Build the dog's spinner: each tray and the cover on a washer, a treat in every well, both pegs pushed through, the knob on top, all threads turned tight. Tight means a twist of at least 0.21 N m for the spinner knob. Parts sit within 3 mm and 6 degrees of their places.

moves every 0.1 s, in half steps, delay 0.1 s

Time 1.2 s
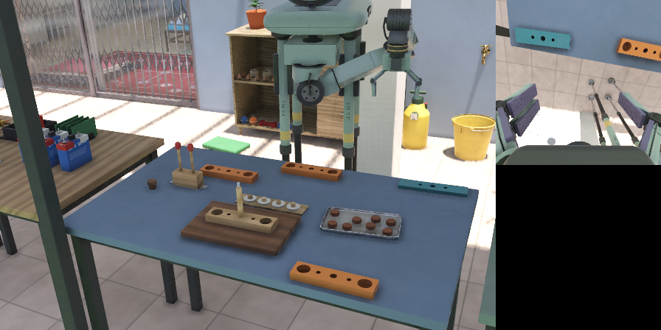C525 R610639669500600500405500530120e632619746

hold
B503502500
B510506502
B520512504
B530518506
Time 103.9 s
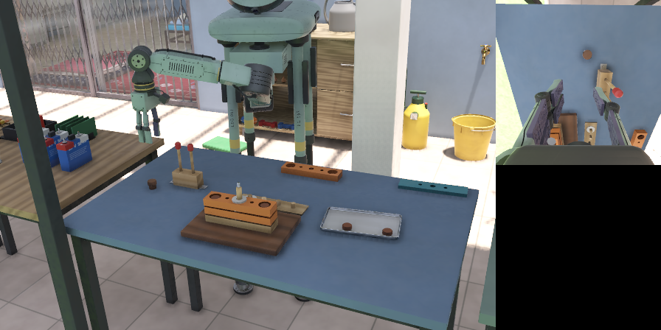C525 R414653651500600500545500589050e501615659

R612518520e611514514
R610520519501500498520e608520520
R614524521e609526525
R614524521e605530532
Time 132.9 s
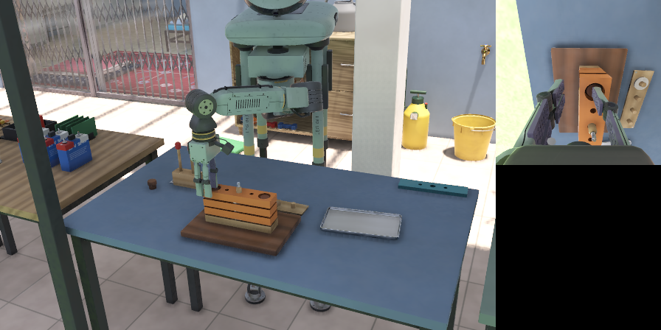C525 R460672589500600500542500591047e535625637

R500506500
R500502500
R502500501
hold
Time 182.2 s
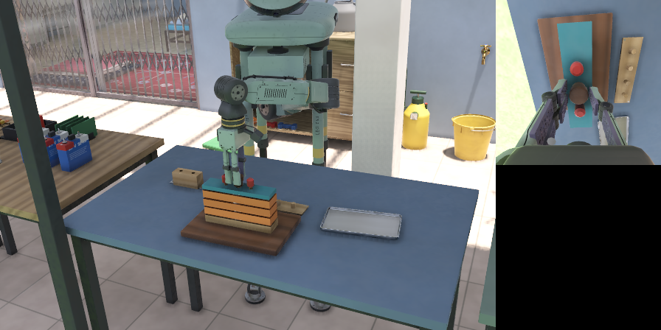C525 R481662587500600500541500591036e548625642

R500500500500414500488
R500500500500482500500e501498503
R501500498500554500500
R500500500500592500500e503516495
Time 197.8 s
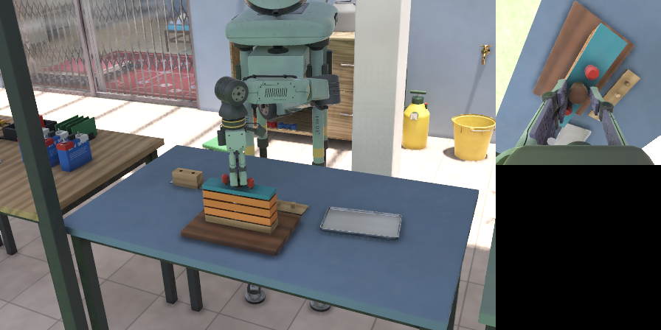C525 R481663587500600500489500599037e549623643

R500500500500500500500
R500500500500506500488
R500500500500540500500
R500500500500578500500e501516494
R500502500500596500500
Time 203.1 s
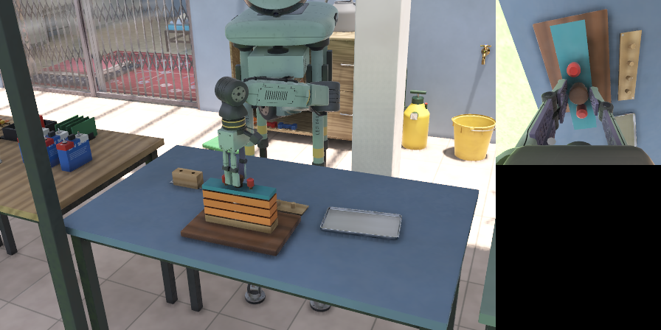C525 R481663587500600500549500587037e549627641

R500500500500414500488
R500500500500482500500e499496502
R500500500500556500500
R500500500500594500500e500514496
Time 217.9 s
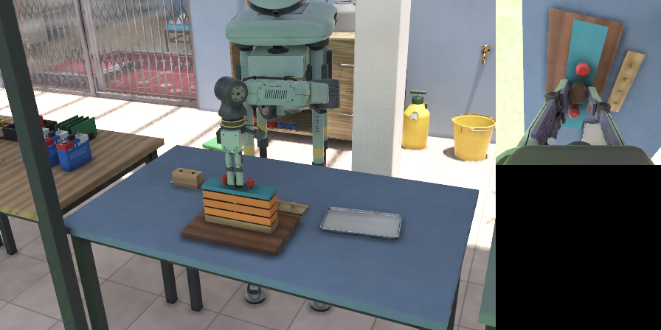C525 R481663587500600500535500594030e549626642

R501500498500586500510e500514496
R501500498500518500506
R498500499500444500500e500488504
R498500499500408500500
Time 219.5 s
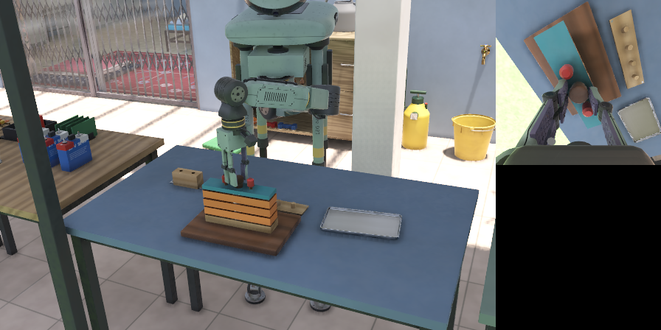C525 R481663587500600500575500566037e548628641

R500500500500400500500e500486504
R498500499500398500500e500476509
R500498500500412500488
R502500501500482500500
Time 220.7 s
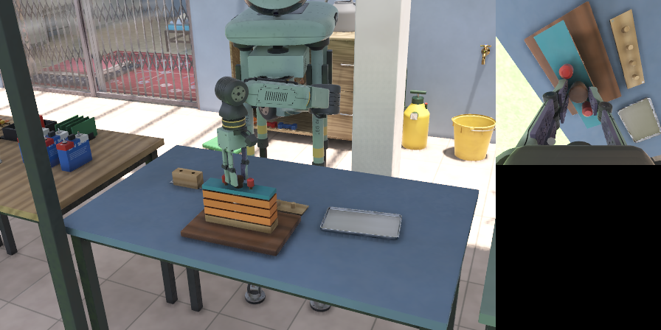C525 R481663587500600500575500566036e549629641

R502500501500402500500e502480508
R500500500502400501500
R500500500500412500488
R500500500500482500500e501496503
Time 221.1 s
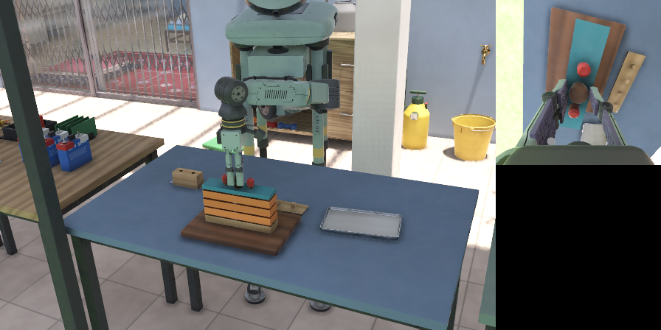C525 R481663587500600500515500599036e549625642

R500500500500556500500
R500500500500592500500e501518494
R500498500500598500500
R500498500500602500500e500514496
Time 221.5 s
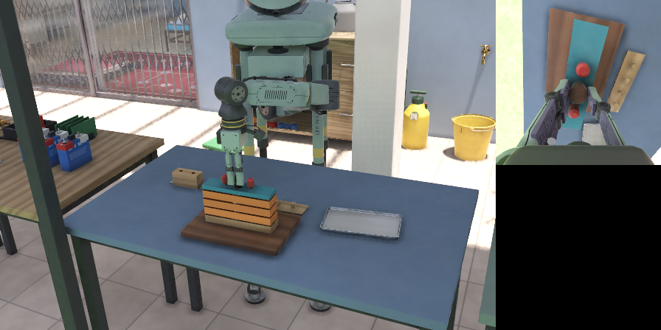C525 R481663587500600500534500594030e549626642

R500498500500586500510
R501498498500518500506
R499498497499444502500e501490503
R498500499499406502500
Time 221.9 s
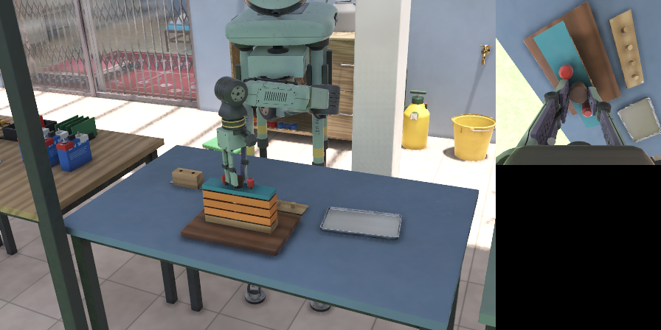C525 R481663587501600500575500566034e549629640

R499502502500400500500e502480508
R502502501502400501500
R502498501500406500500e501482507
R500500500500440500500
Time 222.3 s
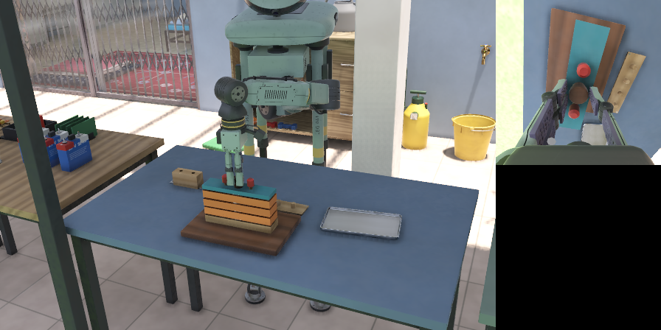C525 R481663587500600500515500599036e549625642

R498500499500480500500
hold
R500500500500500500500
hold
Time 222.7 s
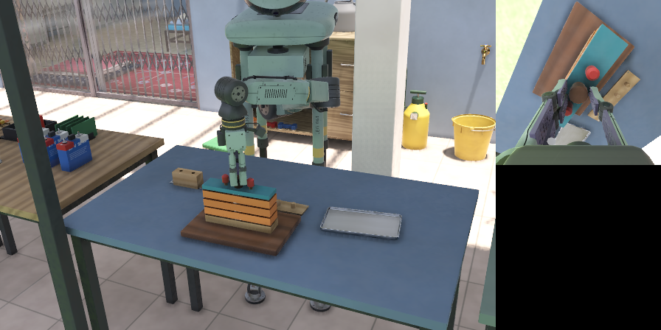C525 R481663587500600500489500599036e549624642

R500500500500506500488
R500500500500542500500e499506497
R500500500500578500500
R500500500500594500500e500514496
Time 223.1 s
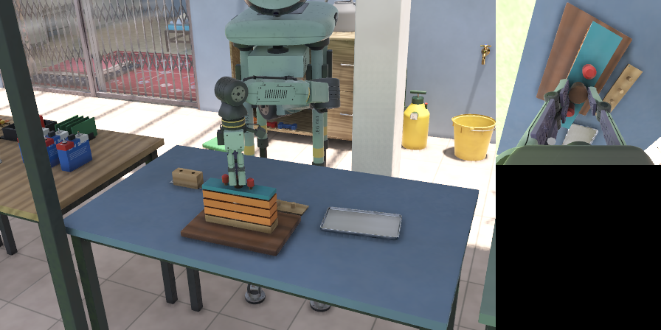C525 R481663587500600500509500600031e549625642

R500500500500594500500
R501500498500574500500
R501500498500548500500
R500500500500490500500
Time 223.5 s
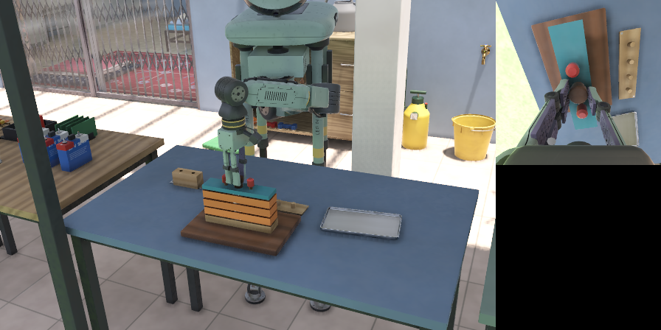C525 R481663587500600500563500578030e549628641

hold
hold
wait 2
R500500500500500500510
R500500500500500500507
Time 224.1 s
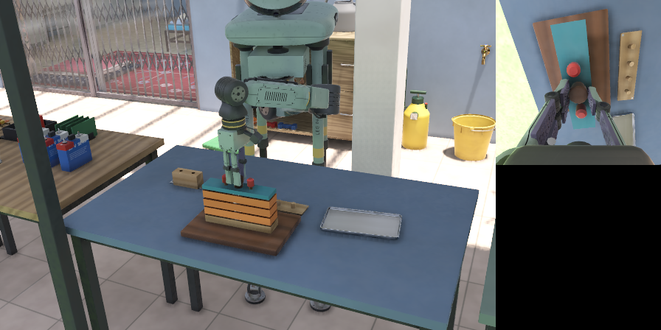C525 R481663587500600500556500583030e549629641

hold
hold
R500500500500490500500e501492503
R500500500500458500500e502486505
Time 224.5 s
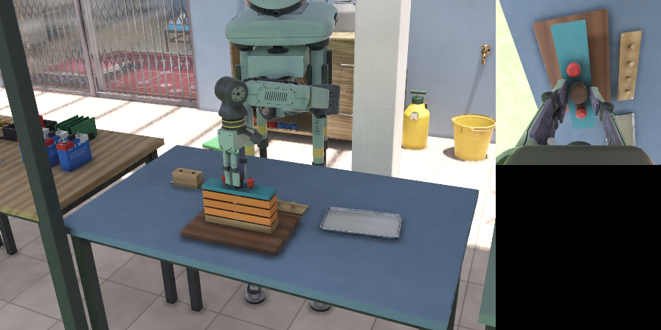C525 R481663587500600500556500583037e549629641

R500500500500428500500
R500500500500414500500e502484508
R500500500500420500500
R500500500500452500500
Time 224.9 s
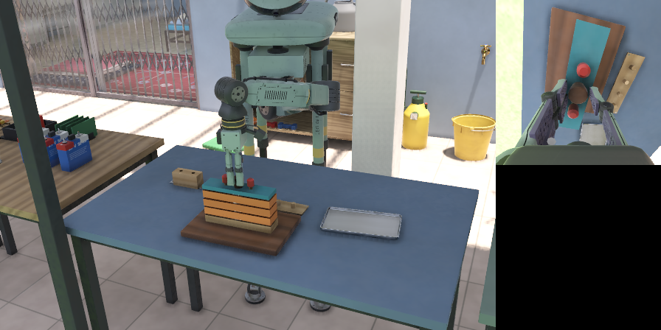C525 R481663587500600500515500599037e549626642

hold
R500500500500498500500
R500500500500500500482
hold
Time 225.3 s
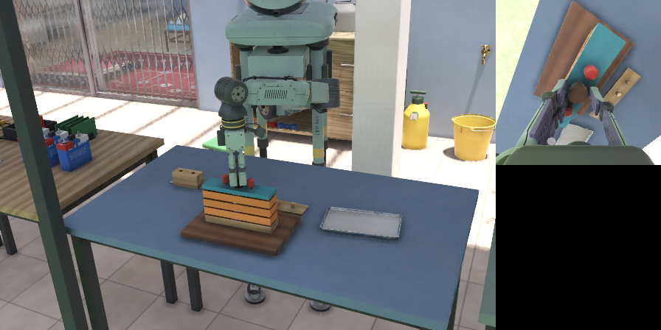C525 R481663587500600500493500600037e549625642

hold
hold
hold
hold
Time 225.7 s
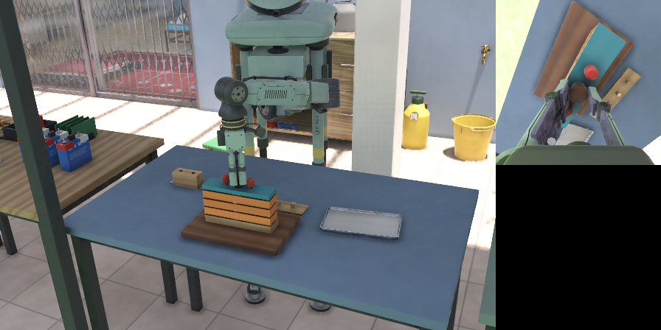C525 R481663587500600500493500600031e549625642

R500500500500508500500
R500500500500540500500
R500500500500574500500e500510496
R500500500500590500500
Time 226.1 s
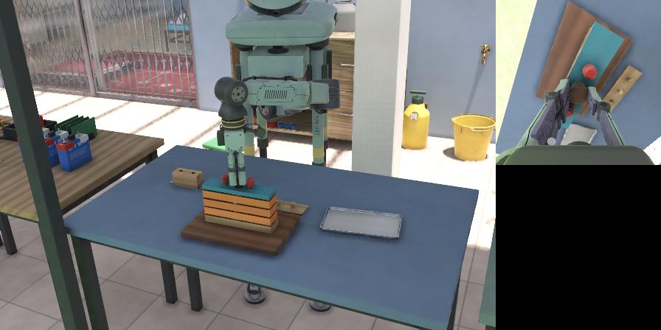C525 R481663587500600500505500600030e549626642

R500500500500592500500
R500500500500592500500e498514495
R499500502500582500500
R497500501500554500500
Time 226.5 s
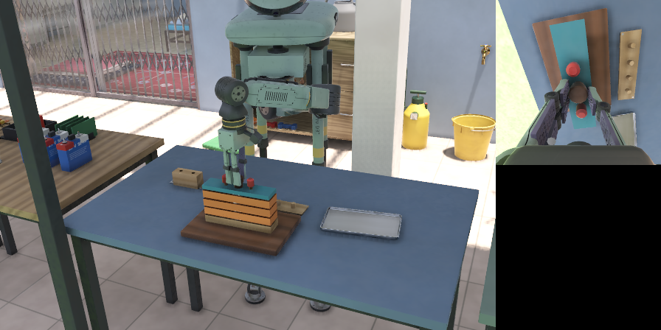C525 R481663587500600500564500577031e549629641

hold
hold
R500502500500502500510
R500502500500502500507
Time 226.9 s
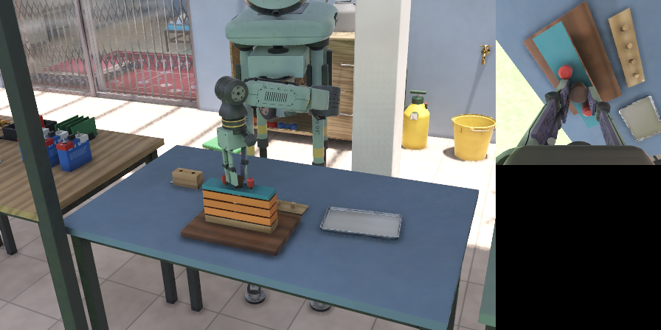C525 R481663587500600500580500560030e549630640

hold
R500500500
hold
R500500500500476500500e501492503
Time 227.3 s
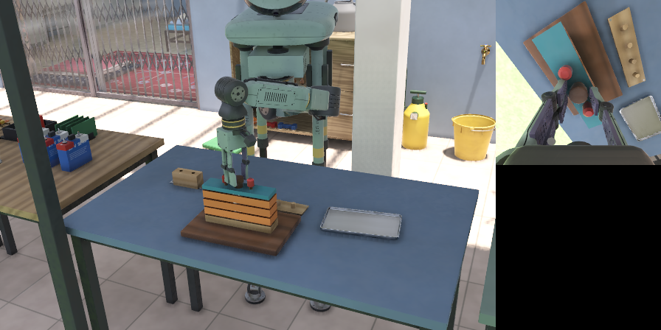C525 R481663587500600500580500560037e549630640

R500500500500442500500
R500498500500418500500e501482507
R500500500500410500500
R500500500500410500500
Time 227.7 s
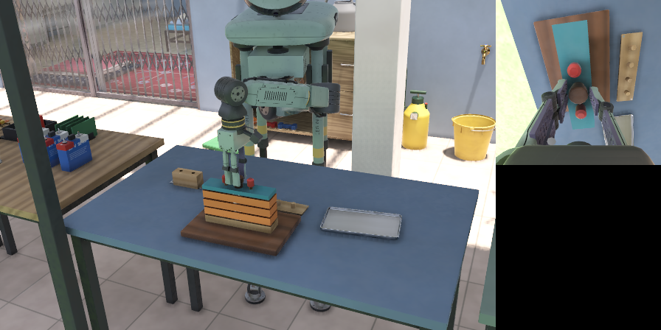C525 R481663587501600500546500589037e549628641

R500500500499412502500e502486505
R500500500500434500500
R502500501500468500500
hold
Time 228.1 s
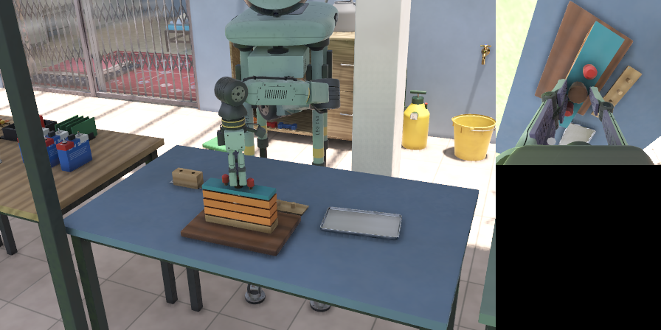C525 R481663588501600500495500600037e549625642

R500500500500500500481
hold
hold
hold
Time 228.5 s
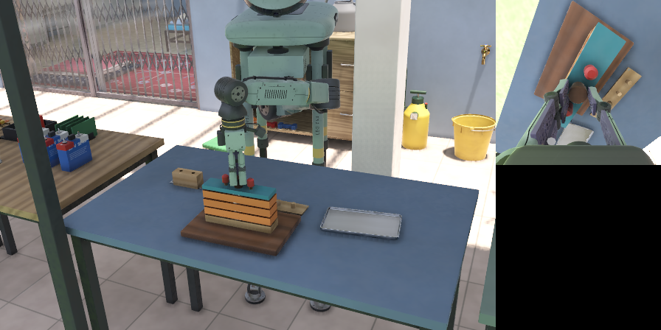C525 R481663587501600500494500600031e549625642

hold
hold
hold
R500500500502522501500
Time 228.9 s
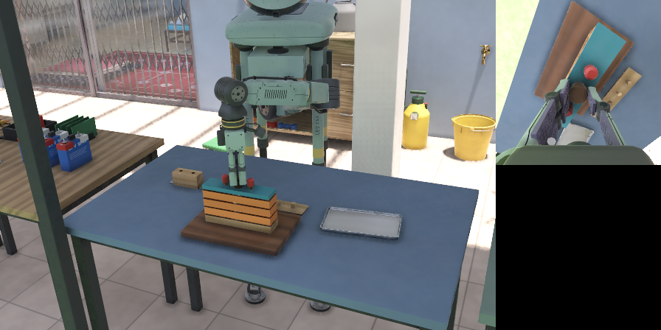C525 R481663587500600500494500600030e549625642

R500500500502558501500e501506498
R500500500500584500500
R499500502500592500500
R499502502500594500500e499518493
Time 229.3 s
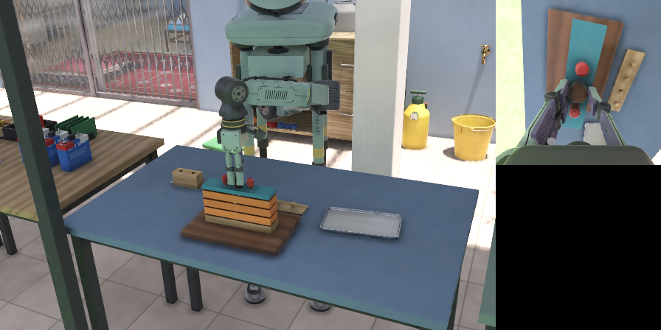C525 R481663587500600500537500593031e549626642

R497502501500592500500
R497502501500570500500
R497502501502534501500
hold
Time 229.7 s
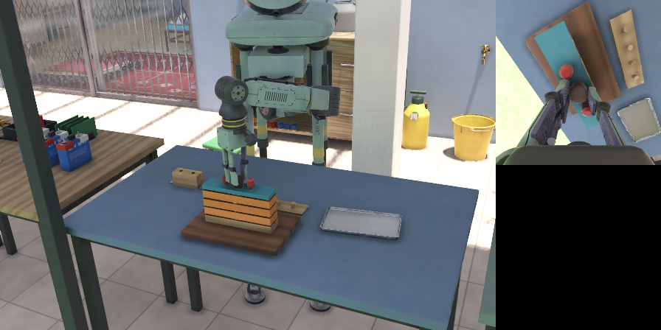C525 R481663587500600500579500561030e549630640

hold
R498502499500502500510
R498502499500502500507
hold
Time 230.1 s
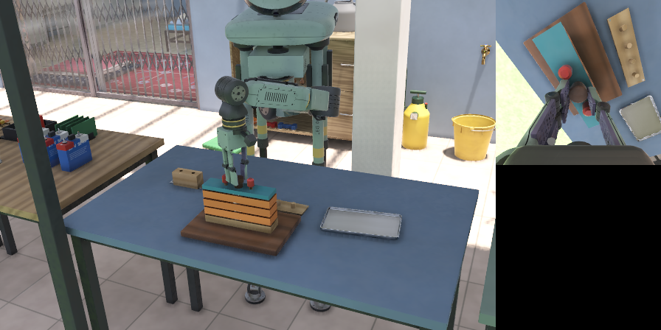C525 R481663587500600500580500559031e548630640

R500502500
R502500501500492500500e503492504
R502500501500460500500e503486506
R500500500500426500500
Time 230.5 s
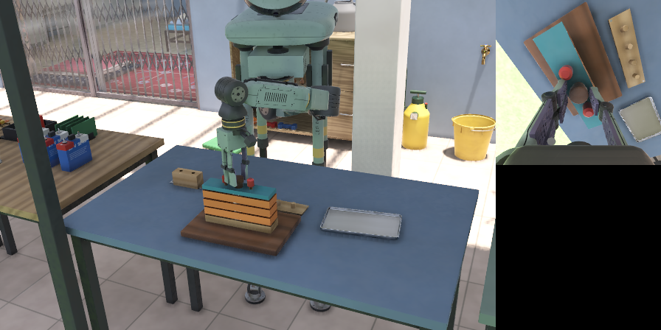C525 R481663587500600500577500563037e548630640

R500500500500412500500
R500500500500408500500e502484505
R500500500500410500500
R500498500500418500500e501482507
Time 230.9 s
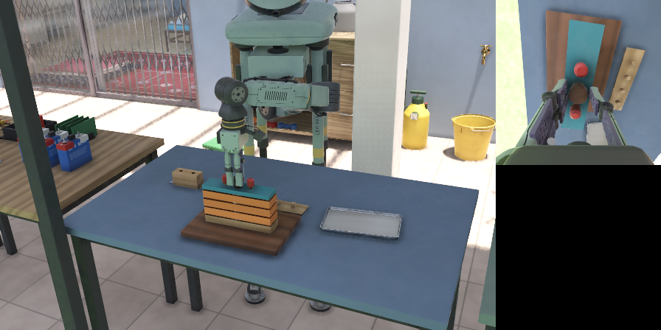C525 R481663587500600500524500597037e549627641

R501500498500450500500
hold
hold
R499500502500500500480
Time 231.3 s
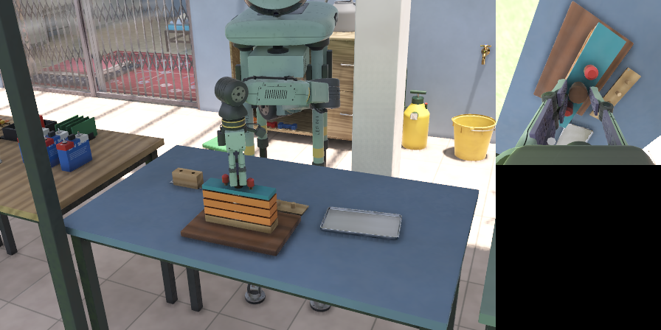C525 R481663587500600500493500600037e549625642

hold
R500500500
hold
hold
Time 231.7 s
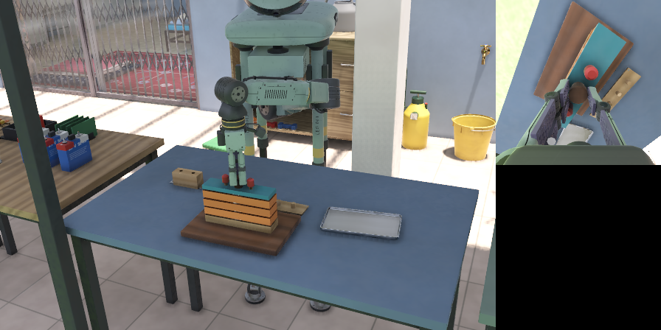C525 R481663587500600500493500600030e549625642

hold
R500500500500510500500
R500500500500542500500
R500500500500574500500e500512496
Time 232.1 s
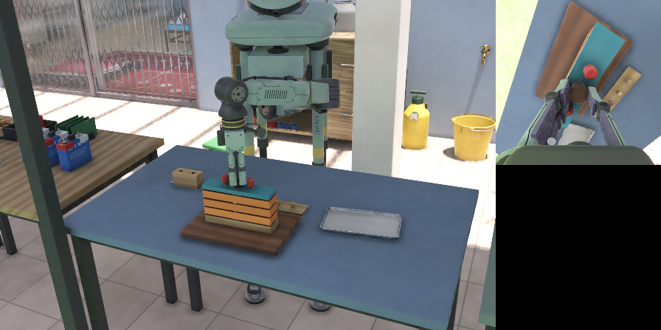C525 R481663587500600500499500600030e549625642

R500500500500588500500
R499500502500594500500e500514496
R497502501500592500500
R499502502500584500500e498512495
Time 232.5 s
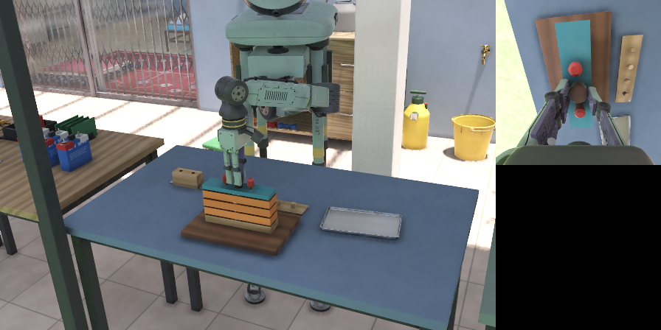C525 R481663587500600500558500581031e549628641

R497502501502554501500
hold
R500502500500504500500
hold
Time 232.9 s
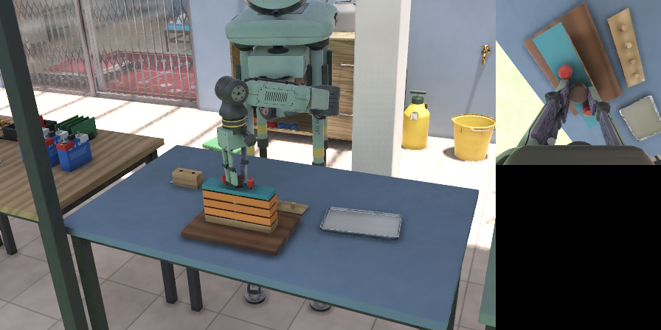C525 R481663587500600500580500559030e549630640

R498502499500500500510
R498502499500500500507
hold
hold
R500500500500492500500
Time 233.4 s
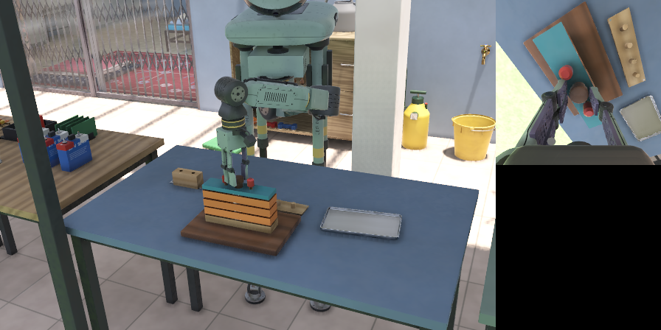C525 R481663587500600500580500559037e548630640

R500500500500460500500
R500500500500428500500e502488505
R500500500500412500500
R502500501500410500500e504480509
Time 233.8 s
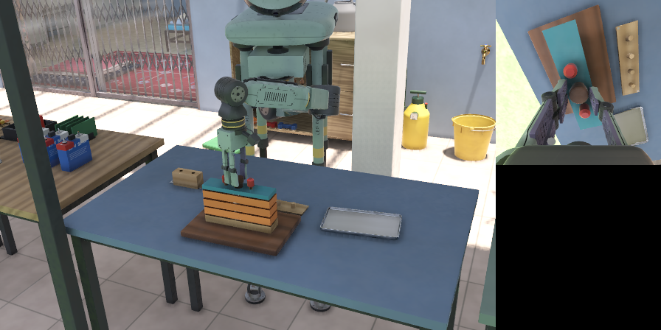C525 R481663587500600500561500579037e548629641

R502500501500410500500
R500498500500418500500
R500500500500450500500
hold
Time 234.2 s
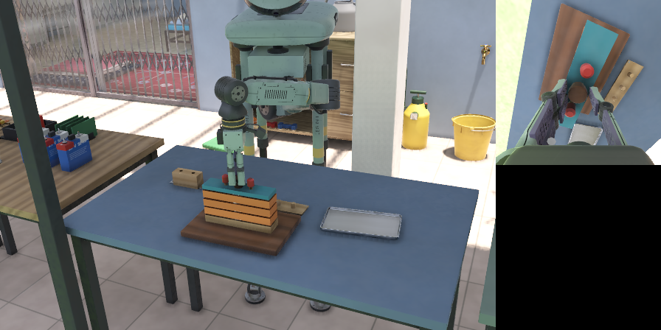C525 R481663587500600500502500600037e549626642

hold
R500500500500500500479
hold
hold
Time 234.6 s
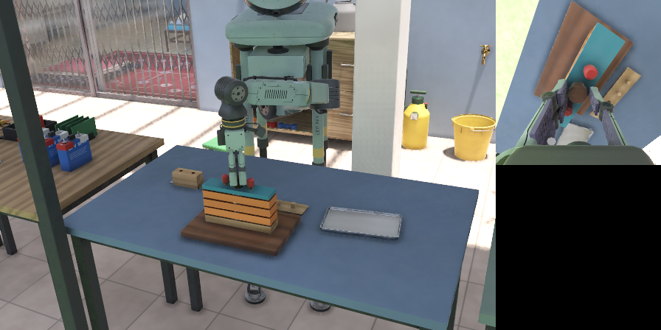C525 R481663587500600500494500600037e549625642

hold
hold
hold
R500500500500508500500
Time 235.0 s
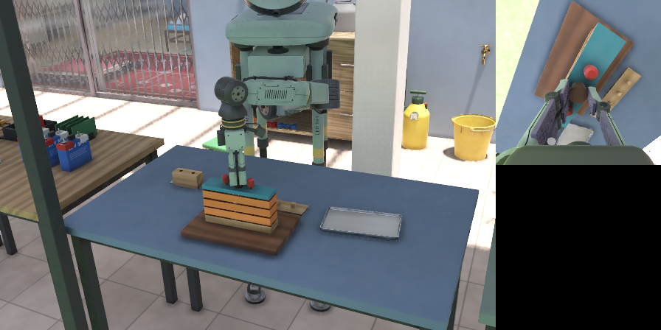C525 R481663587500600500494500600030e549625642

R500500500500540500500e499506497
R500500500500574500500
R500500500500590500500e500512496
R497502501500594500500
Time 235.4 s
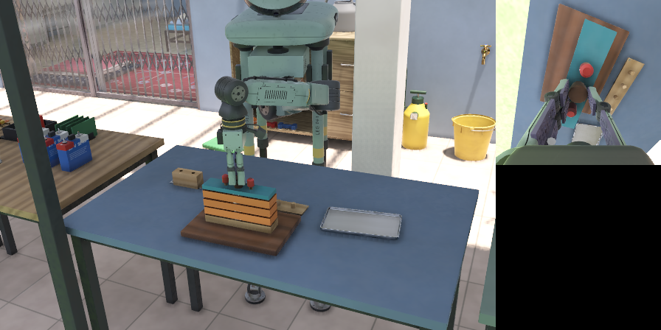C525 R481663587500600500520500598031e549627641

R499502502500592500500e498512495
R497502501502584501500
R500502500502552501500
R497504501500522500500
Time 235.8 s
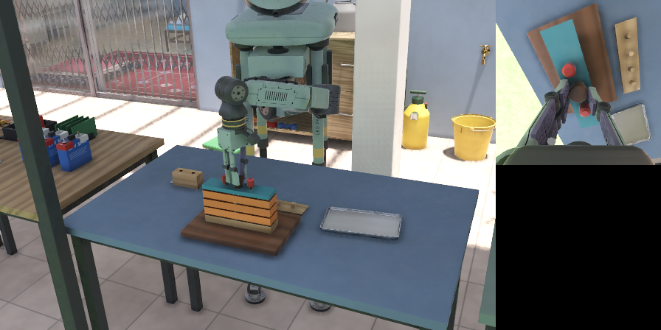C525 R481663587500600500575500567031e549629640

hold
hold
R500500500500500500500
hold
hold
